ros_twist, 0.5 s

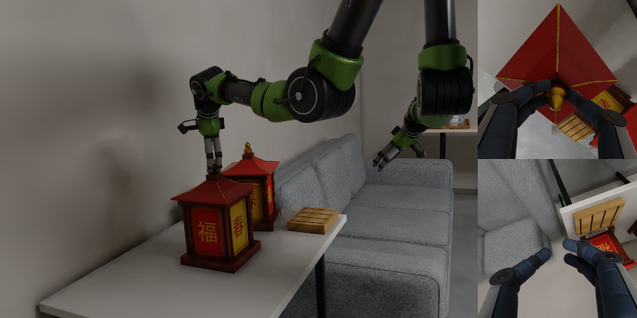R 248 -486 978, 65 -2 -76, 20 97 15, 16, tips 0 -17 145, 12 16 147, -12 16 147. L 622 -34 1066, 0 1 -100, 65 -76 0, 20, tips 0 19 145, 12 -17 147, -12 -19 147. Base. Camera 36 901 1299, 46 -86 -19, -89 -46 -8

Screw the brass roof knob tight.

right_twist: {linear: {x: 0.000, y: 0.000, z: 0.000}, angular: {x: 0.00, y: 0.00, z: 0.00}}
right_gripper: {position: 0.016}
right_thumb: {thumb_x: 0.000, thumb_y: 0.000, thumb_z: 0.000}
right_index: {index_x: 0.000, index_y: 0.000, index_z: 0.000}
right_middle: {middle_x: 0.000, middle_y: 0.000, middle_z: 0.000}
left_twist: {linear: {x: -0.003, y: -0.001, z: -0.002}, angular: {x: 0.01, y: 0.01, z: -2.10}}
left_gripper: {position: 0.005}
left_thumb: {thumb_x: 0.000, thumb_y: -0.003, thumb_z: -0.002}
left_index: {index_x: 0.000, index_y: 0.000, index_z: 0.000}
left_middle: {middle_x: 0.000, middle_y: 0.000, middle_z: -0.001}
cmd_vel: {linear: {x: 0.000, y: 0.000}, angular: {z: 0.000}}
